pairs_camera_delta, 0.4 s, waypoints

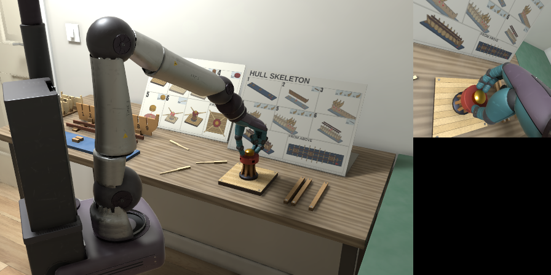R 128 37 1257, 0 92 39, 88 -19 44, 32, tips 15 23 124, 23 70 126, 7 71 125, -10 40 66, -21 39 59. Base. Camera 1439, -1 -92 -40

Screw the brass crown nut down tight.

position x=+2 y=+0 z=+0 rotation rx=+0.4 ry=-29.0 rz=-12.7 thumb thumb_x=+0 thumb_y=+0 thumb_z=+0 index index_x=+0 index_y=+0 index_z=+0 middle middle_x=+0 middle_y=+0 middle_z=+0 little little_x=+0 little_y=+0 little_z=+0 | base forward=+0 left=+0 turn_left=+0.0
